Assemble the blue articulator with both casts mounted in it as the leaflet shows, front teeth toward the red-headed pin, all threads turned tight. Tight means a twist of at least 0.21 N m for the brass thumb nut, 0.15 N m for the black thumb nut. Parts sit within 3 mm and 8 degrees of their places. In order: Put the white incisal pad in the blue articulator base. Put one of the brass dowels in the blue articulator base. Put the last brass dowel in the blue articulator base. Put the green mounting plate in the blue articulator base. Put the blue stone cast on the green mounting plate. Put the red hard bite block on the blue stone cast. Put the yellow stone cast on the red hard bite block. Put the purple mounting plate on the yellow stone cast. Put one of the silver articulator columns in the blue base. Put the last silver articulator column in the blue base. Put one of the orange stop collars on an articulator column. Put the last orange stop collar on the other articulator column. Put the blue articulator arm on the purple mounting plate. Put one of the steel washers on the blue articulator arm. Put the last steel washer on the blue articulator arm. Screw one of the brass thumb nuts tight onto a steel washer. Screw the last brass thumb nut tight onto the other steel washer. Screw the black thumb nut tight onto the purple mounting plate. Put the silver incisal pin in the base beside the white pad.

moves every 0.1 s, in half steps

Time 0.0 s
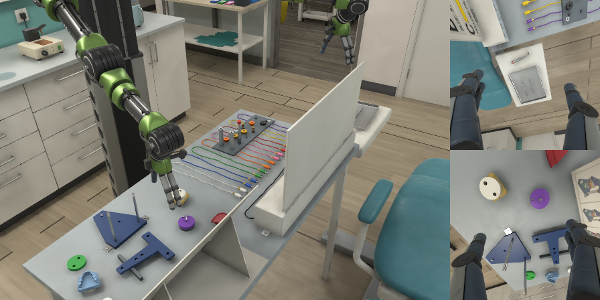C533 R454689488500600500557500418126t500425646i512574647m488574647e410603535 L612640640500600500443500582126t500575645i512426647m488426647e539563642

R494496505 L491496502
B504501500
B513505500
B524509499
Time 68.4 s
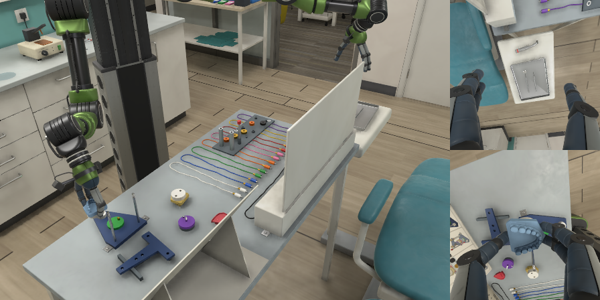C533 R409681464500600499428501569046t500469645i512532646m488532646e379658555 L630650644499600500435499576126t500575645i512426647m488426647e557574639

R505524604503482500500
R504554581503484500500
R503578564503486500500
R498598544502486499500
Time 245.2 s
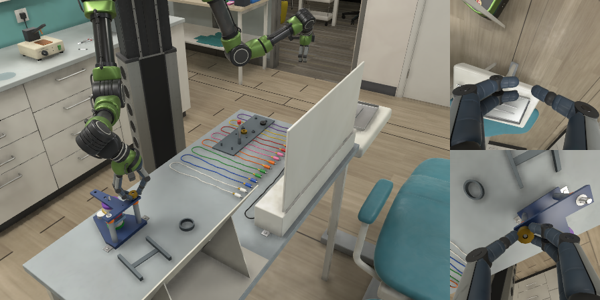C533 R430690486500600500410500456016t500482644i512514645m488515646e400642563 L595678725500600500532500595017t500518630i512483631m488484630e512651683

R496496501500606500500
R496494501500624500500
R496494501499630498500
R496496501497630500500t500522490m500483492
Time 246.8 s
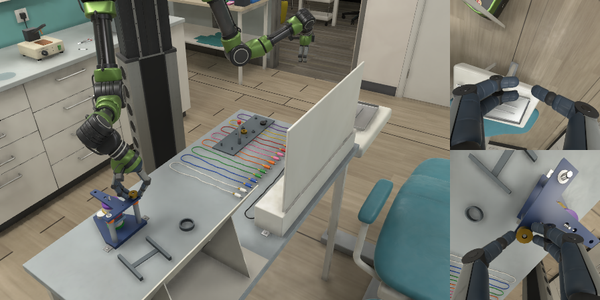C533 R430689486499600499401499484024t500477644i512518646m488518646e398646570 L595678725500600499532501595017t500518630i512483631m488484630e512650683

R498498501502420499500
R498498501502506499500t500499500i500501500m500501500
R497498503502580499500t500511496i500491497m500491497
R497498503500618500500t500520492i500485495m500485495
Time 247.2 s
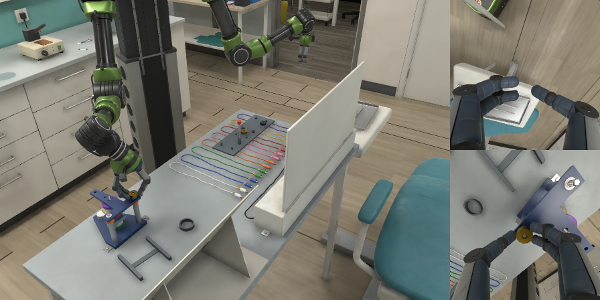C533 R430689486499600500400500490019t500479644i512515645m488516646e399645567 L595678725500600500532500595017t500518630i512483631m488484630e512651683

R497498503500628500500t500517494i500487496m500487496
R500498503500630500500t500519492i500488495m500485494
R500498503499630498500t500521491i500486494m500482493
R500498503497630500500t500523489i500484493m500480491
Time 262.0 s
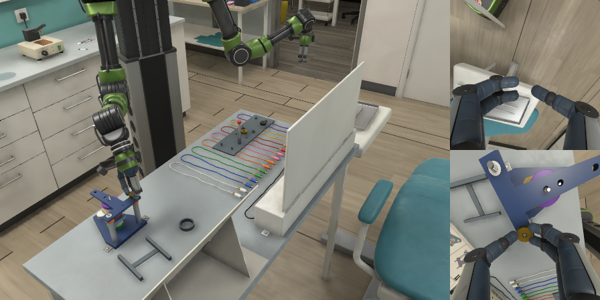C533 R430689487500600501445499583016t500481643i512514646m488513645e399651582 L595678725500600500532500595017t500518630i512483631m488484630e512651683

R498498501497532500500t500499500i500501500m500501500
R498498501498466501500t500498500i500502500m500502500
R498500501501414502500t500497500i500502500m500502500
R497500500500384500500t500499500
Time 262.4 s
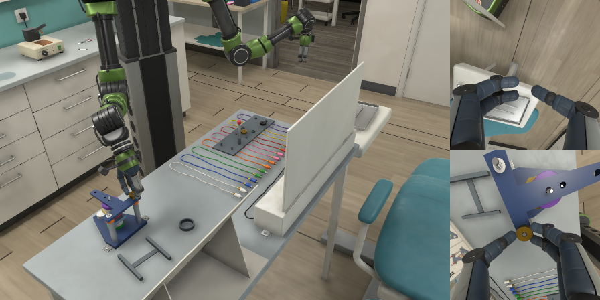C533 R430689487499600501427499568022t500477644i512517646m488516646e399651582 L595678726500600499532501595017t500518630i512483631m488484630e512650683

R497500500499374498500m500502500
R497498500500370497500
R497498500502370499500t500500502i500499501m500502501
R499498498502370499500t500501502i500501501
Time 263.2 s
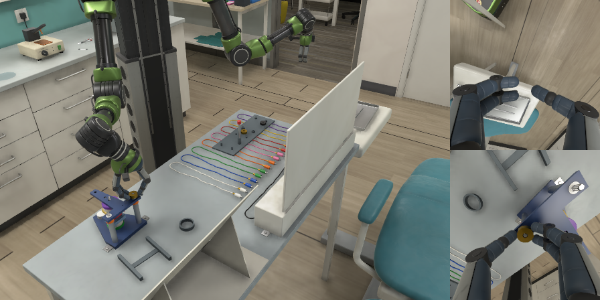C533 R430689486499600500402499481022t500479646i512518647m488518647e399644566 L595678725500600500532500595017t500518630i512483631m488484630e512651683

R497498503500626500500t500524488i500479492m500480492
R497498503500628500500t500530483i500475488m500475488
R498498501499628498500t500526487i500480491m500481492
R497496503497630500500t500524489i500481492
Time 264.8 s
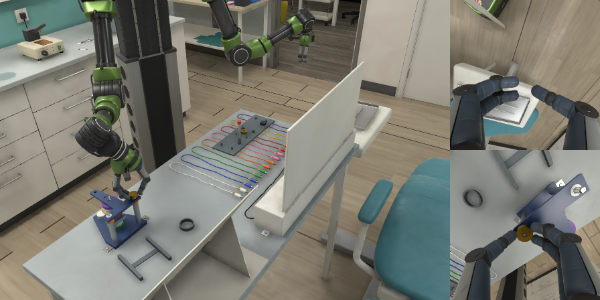C533 R430689486500600500408500461023t500477645i512518646m488517647e399644565 L595678725500600500532501595017t500518630i512483631m488484630e512650683

R498498501502546499500t500522489i500482492m500483492
R498498501500606500500t500528486i500477490m500477490
R497496503500624500500i500478491m500478491
R497496503500630500500t500528486i500477490m500476490
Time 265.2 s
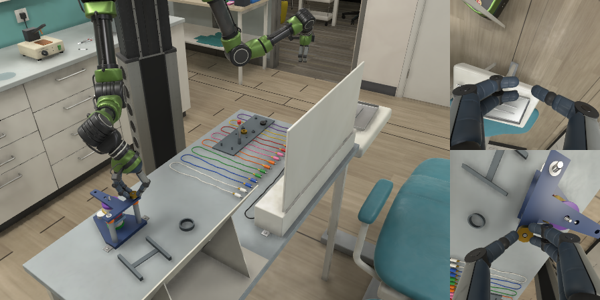C533 R430689486499600501402499520016t500481643i512514645m488514645e398647572 L595678726500600499532501595017t500518630i512483631m488484630e512651683

R498496501499630498500t500530484i500476489m500476489
R498496501497630500500
R498496501497622500500t500523489i500482492m500482492
R498496501497584500500t500508497i500494498m500494498
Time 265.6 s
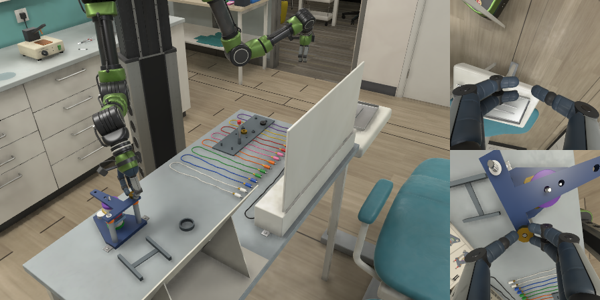C533 R430689486500600501444499583016t500481643i512514645m488514645e399651582 L595678725500600500532500595017t500518630i512483631m488484630e512651683

R498496501497534500500t500499500i500501500m500501500
R498496501497468500500t500498500i500502500m500502500
R498498501498416501500t500498500i500503500m500503500
R497498500500384500500m500502500
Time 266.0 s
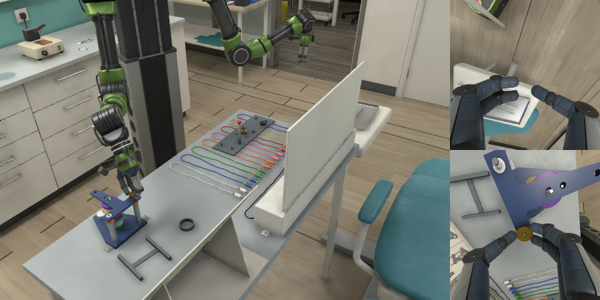C533 R430689487499600500426499568022t500477644i512517646m488516646e399651582 L595678725500600499532501595017t500518630i512483631m488484630e512650683

R497498500499374498500
R497498500500372497500
R499498498500372497500t500500502i500499501m500499501
R499498498502372499500t500501502
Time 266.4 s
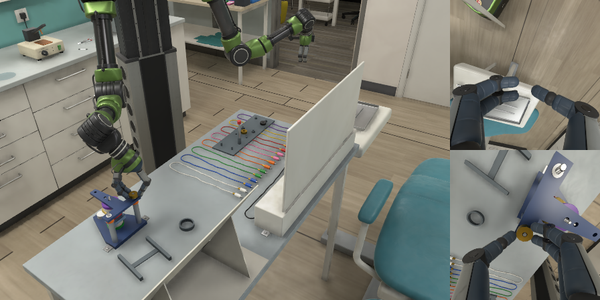C533 R430689487499600499400499494023t500477645i512518646m488517646e398647572 L595678725500600499532501595017t500518630i512483631m488484630e512650683

R497498500502386499500t500502502m500501501
R498498501502460499500t500504500
R498498501502546499500t500501500m500499500
R497498503501606502500t500512495i500490496m500489496
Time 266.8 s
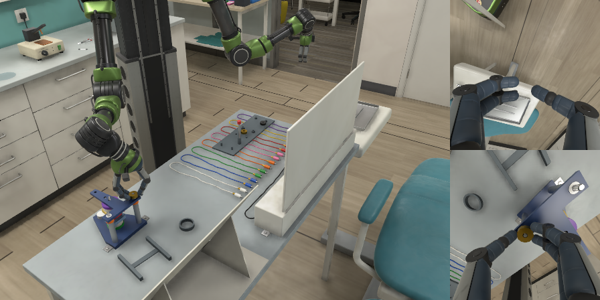C533 R430689486500600500402500481022t500478646i512517647m488518647e399644566 L595678725500600500532500595017t500518630i512483631m488484630e512651683

R497498503500626500500t500522489i500482492m500481492
R497498503500628500500t500526488i500481492m500479491
R498498501499628498500t500523489i500484493m500481492
R497496503497630500500t500523489i500483493m500480491
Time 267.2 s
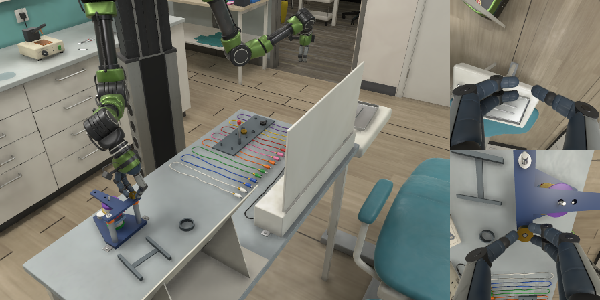C533 R430689486500600501418499557017t500481644i512514645m488515646e398649578 L595678725500600500532500595017t500518630i512483631m488484630e512651683

R498496501497622500500t500518492i500488495m500485494
R498496501497584500500t500506498i500496499m500495499
R498496501497532500500t500499500i500501500m500501500
R498496501498466501500t500498500i500502500m500502500
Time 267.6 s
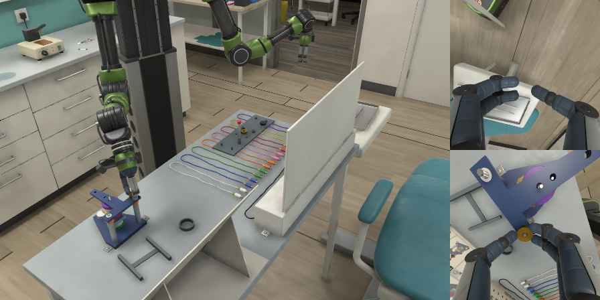C533 R430689486500600500450500586020t500479645i512515646m488517647e399651583 L595678725500600499532501595017t500518630i512483631m488484630e512651683

R498498501498414501500t500497500i500503500m500503500
R498498501500384500500i500503500
R497500500500374497500
R497498500500372497500
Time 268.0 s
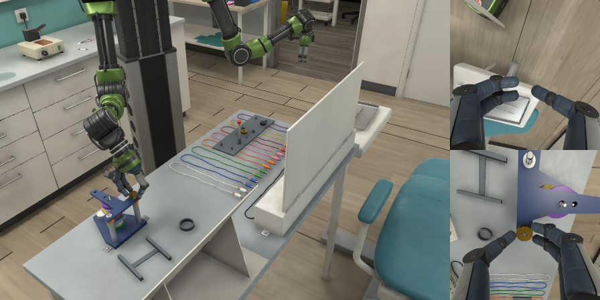C533 R430689487499600500406499534025t500477645i512518646m488519647e398649577 L595678725500600499532501595017t500518630i512483631m488484630e512650683

R497498500500372497500t500502501i500498501m500497500
R497498500502372499500t500503501
R497498500502378499500t500503501
R500498500502416499500t500505500i500499500
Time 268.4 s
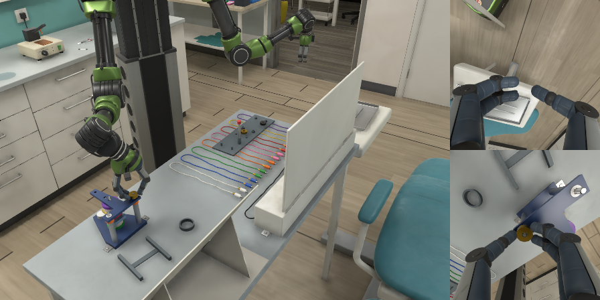C533 R430689486499600499406499465022t500478646i512517647m488517647e399644565 L595678725500600499532501595017t500518630i512483631m488484630e512650683

Rt500506498i500495498m500495498
R498498501t500517492i500486494m500486494
Rt500523488i500480491m500479491
R497496500500500500500t500520491i500484494m500482493
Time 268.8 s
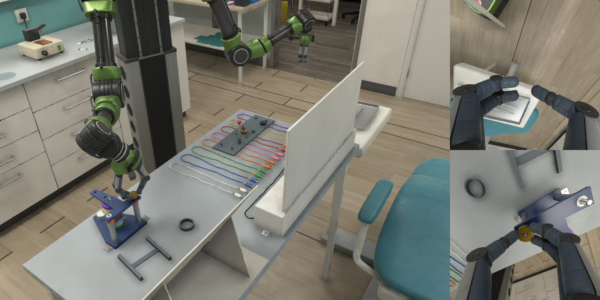C533 R430689487500600500414500450016t500482644i512515646m488515646e400642563 L595678725500600499532500595017t500518630i512483631m488484630e512651683

R497496500500506500500t500520491i500483494m500482493
R497496500500544500500i500483493
R497496500500588500500
R496496501500618500500i500485494
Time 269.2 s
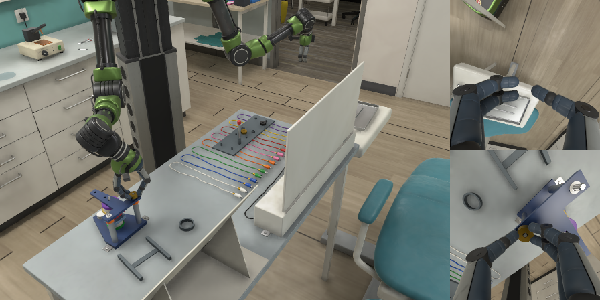C533 R430689486499600500404499472016t500482644i512514646m488515646e399644566 L595678725500600500532500595017t500518630i512483631m488484630e512651683

R497496503499626498500
R497496503499628498500t500519492m500483493
R497496503499630498500
R497496503497630500500
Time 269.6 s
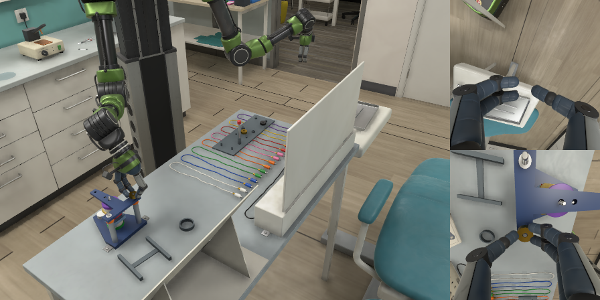C533 R430689486500600501418499557016t500481644i512514646m488515646e398650578 L595678725500600500532500595017t500518630i512483631m488484630e512651683

R498496501497622500500t500514494i500490496m500488495
R498496501497584500500t500505499i500497499m500496499
R498498501500500500500t500499500i500501500m500501500
Rt500498500i500503500m500501500
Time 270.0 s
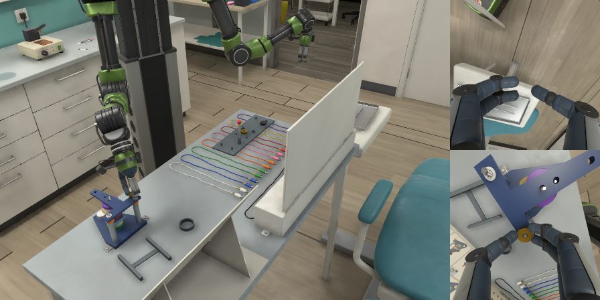C533 R430689486500600501442499581019t500479645i512514646m488517647e399651583 L595678725500600499532501595017t500518630i512483631m488484630e512651683

Rt500497500i500504500m500502500
Rt500497500i500504500m500502500
hold
Rt500500499i500502500
Rt500501500i500504500m500503500
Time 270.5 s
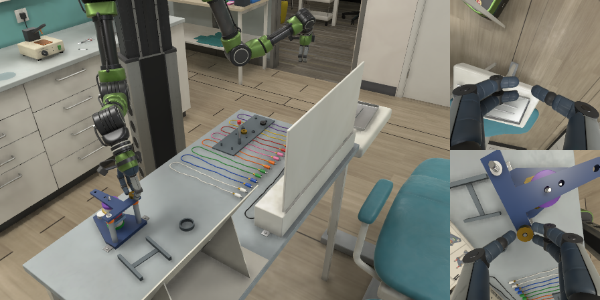C533 R430689486500600501438499578025t500477644i512519646m488519647e399651582 L595678725500600499532501595017t500518630i512483631m488484630e512650683

R497502503499498498500t500500501m500504499
R497502503499470498500t500499501m500503500
R497502503500428500500i500500501m500499500
R497500500500394500500t500508500i500491500m500490500
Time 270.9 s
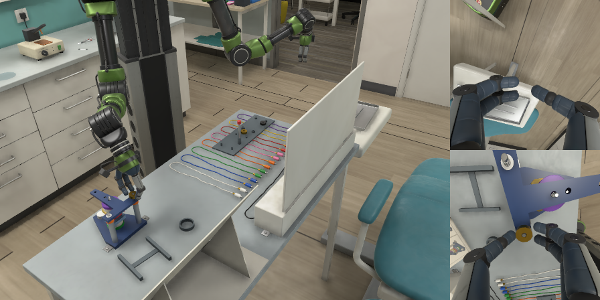C533 R430690487499600501419499559028t500476645i512522647m488521646e398651581 L595678726500600499532501595017t500518630i512483631m488484630e512651683

R499498498499380498500t500504499i500498499m500498499
R499498498500402497500t500515494i500490496m500491496
R498498501500444497500t500525487i500484492m500485492
Rt500530483i500477489m500478490
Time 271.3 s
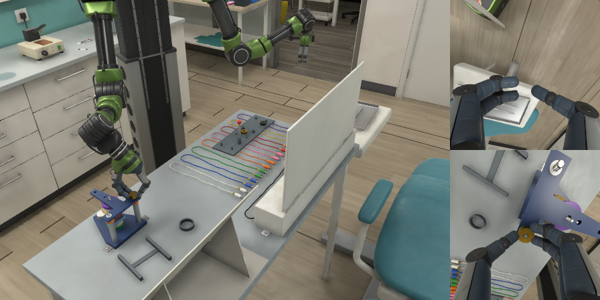C533 R430690486500600500401500510016t500483643i512516645m488516644e398647573 L595678725500600500532500595017t500518630i512483631m488484630e512651683

Rt500528485i500479491
Rt500528485i500478490m500478490
hold
Ri500478491
R496494501500502500500m500478491
R496494501500510500500
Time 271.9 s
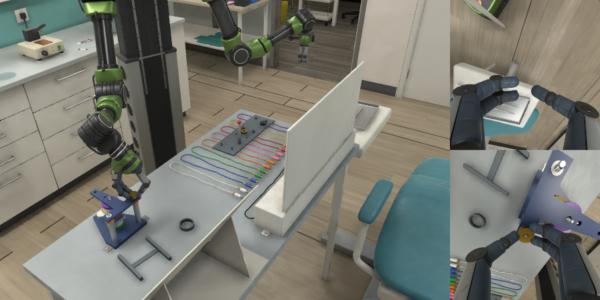C533 R430690486500600500401500510015t500483643i512515645m488515644e398647573 L595678725500600500532500595017t500518630i512483631m488484630e512651683

R496494501500522500500
R496496501500532500500
R496496501500538500500
R495496504500540500500
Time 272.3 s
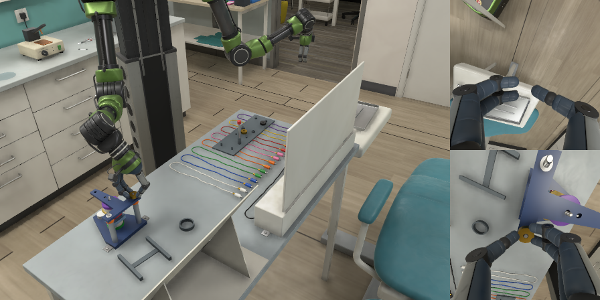C533 R430690486500600500404500528015t500483643i512515645m488515645e398648575 L595678725500600500532500595017t500518630i512483631m488484630e512651683

R495496504500542500500
R495496504499536498500
R495496504499528498500
R497496503499520498500
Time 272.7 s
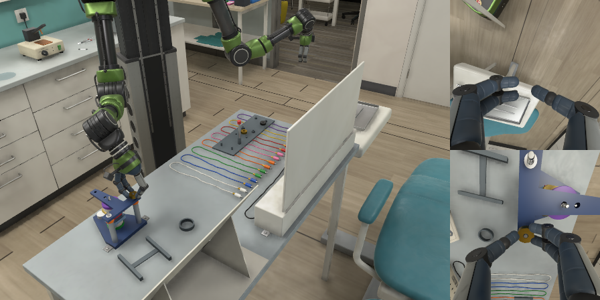C533 R430690486500600500411500545016t500482643i512515645m488515645e398649578 L595678725500600500532500595017t500518630i512483631m488484630e512651683

R497498503500498500500
hold
hold
hold
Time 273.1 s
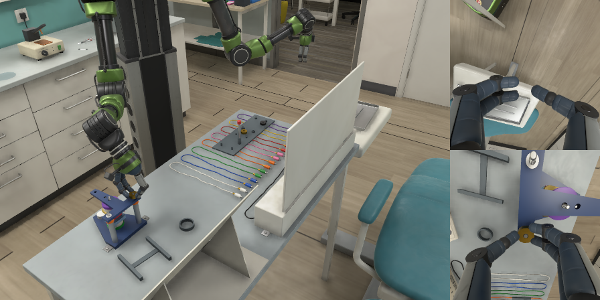C533 R430690486500600500409500542015t500483643i512515645m488515645e398649577 L595678725500600500532500595017t500518630i512483631m488484630e512651683

hold
R497498503500506500500
R497498503500508500500m500477489
hold
hold
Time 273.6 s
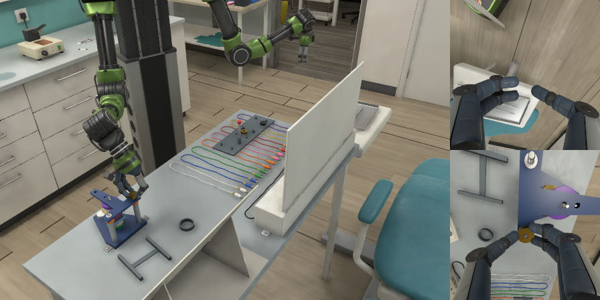C533 R430690486500600500410500544015t500483643i512515645m488515645e398649577 L595678725500600500532500595017t500518630i512483631m488484630e512651683

hold
R497498503499506498500t500515494i500489496m500488495
Rt500499500i500499500m500499500
Rt500499500i500501500m500501500
R497498503500502500500t500498500i500503500m500503500
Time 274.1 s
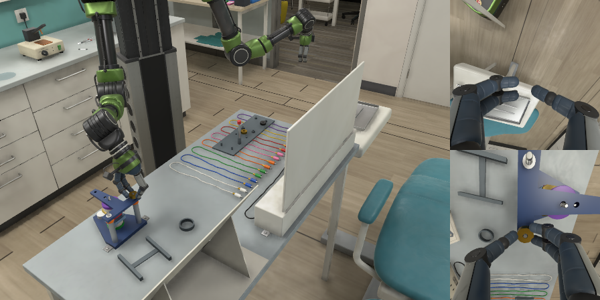C533 R430690486500600500411500545019t500480644i512515645m488516645e398650578 L595678725500600499532501595017t500518630i512483631m488484630e512650683

Rt500499500i500503500
R498498501500502500500
Rt500500499i500501500
R498496501500500500500
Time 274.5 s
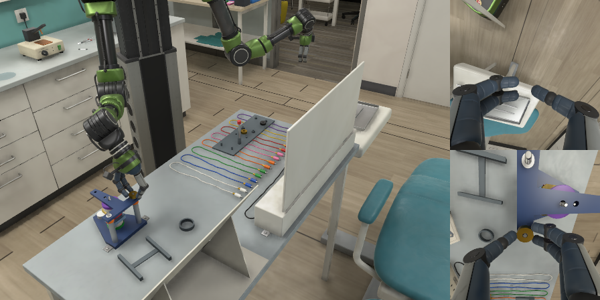C533 R430690486500600500411500546023t500478644i512519645m488519645e398650578 L595678725500600499532501595017t500518630i512483631m488484630e512651683

R498480501500498500500
R501460504500496500500t500499500i500501500m500501500
R510446518500494500500
R521442537500490500500t500498501i500504500m500504500
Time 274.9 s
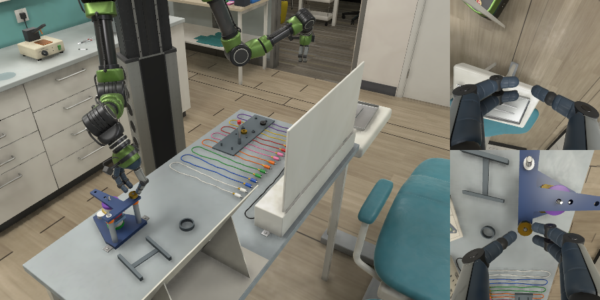C533 R431684487500600500410500544024t500478643i512519645m488519645e398649577 L595678725500600500532500595017t500518630i512483631m488484630e512650683

R539448567502484499500t500498502i500505501m500505501
R554458590502478499500t500497502
R568472613502474499500i500503501m500503501
R578480623500470500500
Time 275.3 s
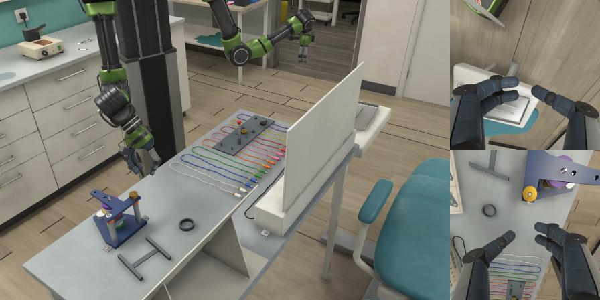C533 R440676502500600500405500532031t500475645i512524646m488524646e400652585 L595678725500600500532500595017t500518630i512483631m488484630e512651683

R580486629500468500500t500499500
R581488631502464499500
R581488631502462499500
R581488631502462499500i500501500
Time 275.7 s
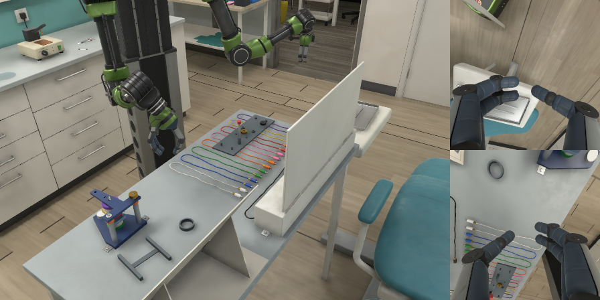C533 R456674525500600499401500511033t500474645i512524646m488524646e400654596 L595678726500600499532501595017t500518630i512483631m488484630e512651683

R581490631502460499500
R581490631503460500500
R581490631503458500500
R581490631502458499500
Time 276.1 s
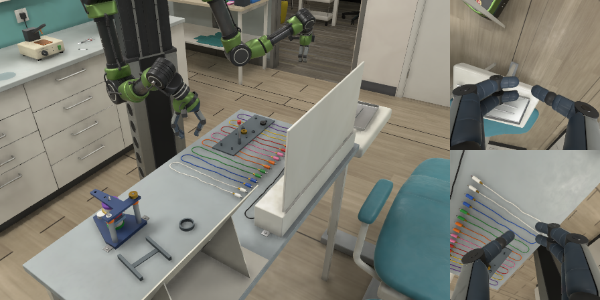C533 R469672546500600499401500489033t500474645i512525646m488524646e400655602 L595678726500600500532500595017t500518630i512483631m488484630e512651683

R581492631502458499500
R581494631502458499500
R583498632502458499500
R583504632503458497500
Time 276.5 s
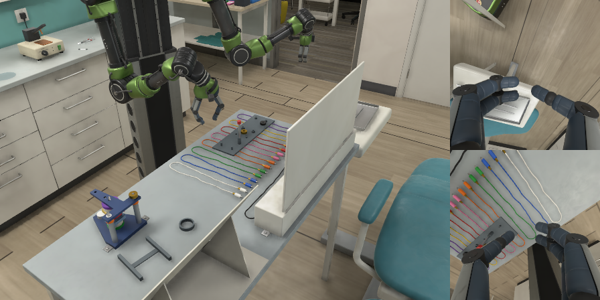C533 R484671569500600499407499464033t500474645i512525646m488524646e404655604 L595678726500600500532500595017t500518630i512483631m488484630e512651683

R584512631503458497500
R583518629502458499500
R582528628502460499500
R577540626502462499500
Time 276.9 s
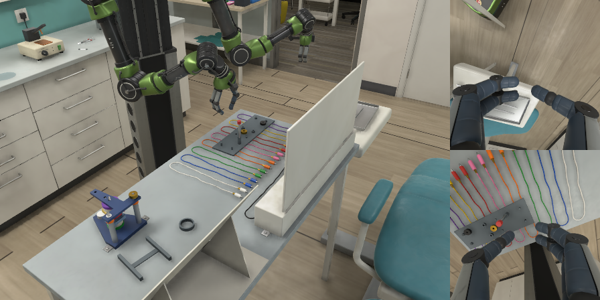C533 R502674595500600499421499438033t500474645i512525646m488524646e412653606 L595678726500600500532500595017t500518630i512483631m488484630e512651683

R575558620503464497500
R570574611502466499500
R560592594502470499500
R547604576502472499500
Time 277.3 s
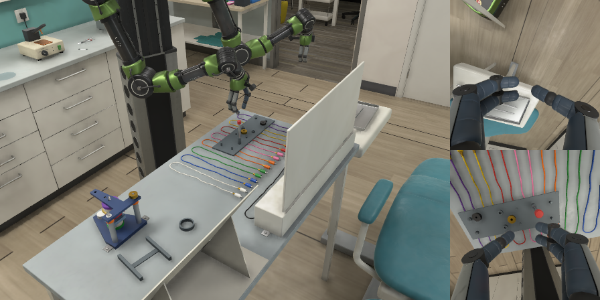C533 R515686616499600499436499423033t500474645i512525646m488524646e420651609 L595678726500600500532500595017t500518630i512483631m488484630e512651683

R532612552503476497500
R519612534503480497500
R509594516500486497500
R502570506500492497500
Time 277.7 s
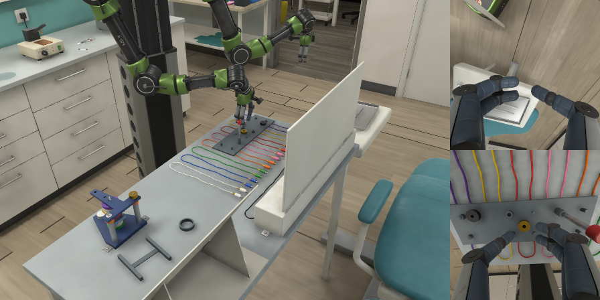C533 R520706623500600500447500415033t500474645i512525646m488524646e424650610 L595678725500600499532501595017t500518630i512483631m488484630e512651683

R498540501
hold
hold
hold
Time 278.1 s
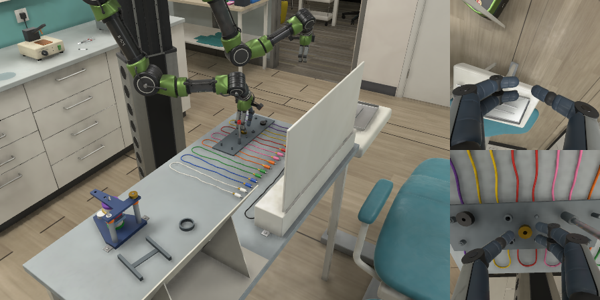C533 R520711623501600500448500414033t500474645i512525646m488524646e424650610 L595678726500600499532501595017t500518630i512483631m488484630e512651683

hold
hold
hold
R499500498
hold
hold
R497500500
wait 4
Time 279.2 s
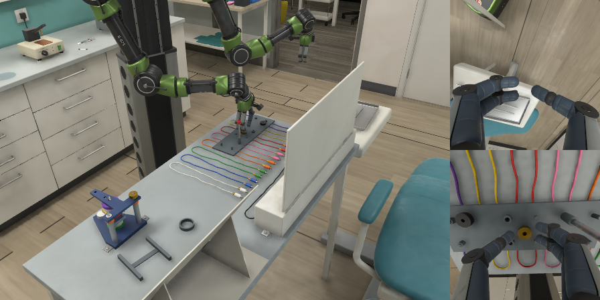C533 R520711623501600500448500414033t500474645i512525646m488524646e424650610 L595678726500600499532501595017t500518630i512483631m488484630e512651683

hold
R496480501
R496462501
R496448501
R494450502
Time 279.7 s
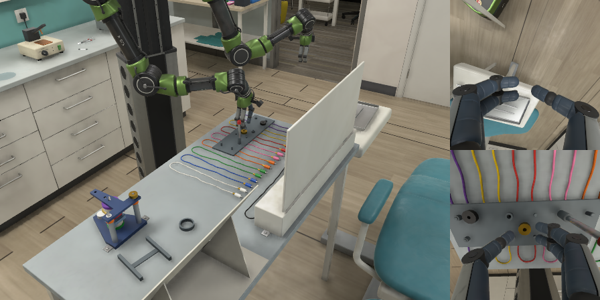C533 R520706623501600500448500414033t500474645i512525646m488524646e424650610 L595678726500600499532501595017t500518630i512483631m488484630e512651683

R491466505
R488490508
R485518507
R488540505
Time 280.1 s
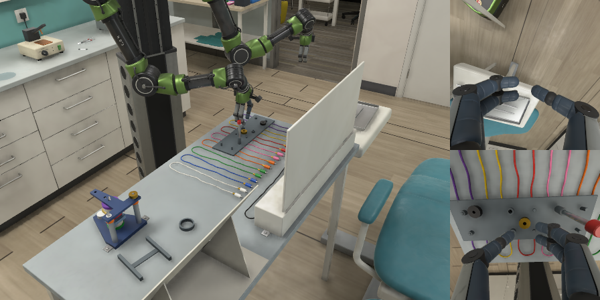C533 R518703624501600500448500414033t500474645i512525646m488524646e422651610 L595678726500600499532501595017t500518630i512483631m488484630e512651683

R493548504
R496544501
R497528500
hold
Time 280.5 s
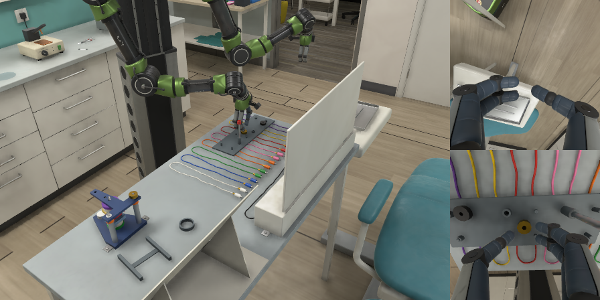C533 R518711624500600500448500414033t500474645i512525646m488524646e422651610 L595678725500600499532501595017t500518630i512483631m488484630e512651683

hold
hold
hold
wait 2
R500512503
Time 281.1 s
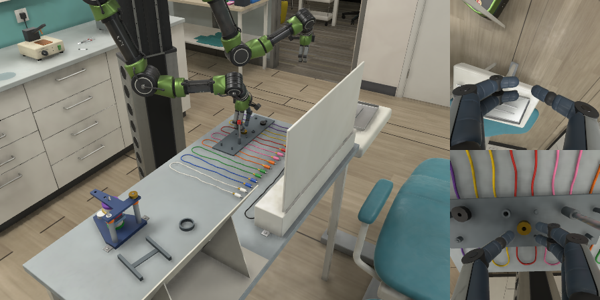C533 R518712624501600500448500414033t500474645i512525646m488524646e422651610 L595678726500600499532501595017t500518630i512483631m488484630e512651683

R501524504
R498530504
R498526501t500504500i500496500m500497500
Ri500495500m500496500
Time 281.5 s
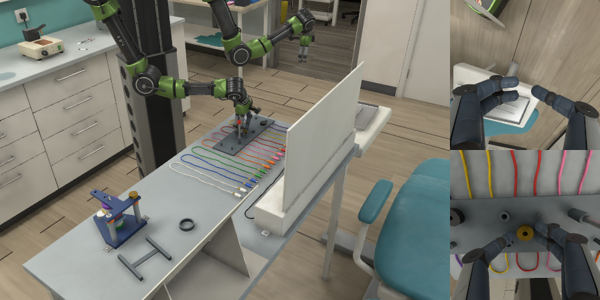C533 R518717625500600500448500414031t500476645i512524646m488523646e423651611 L595678726500600499532501595017t500518630i512483631m488484630e512651683

R498506501t500504500
Rt500504500i500495500m500496500
Rt500504500i500495500m500496500
Rt500504500m500496500
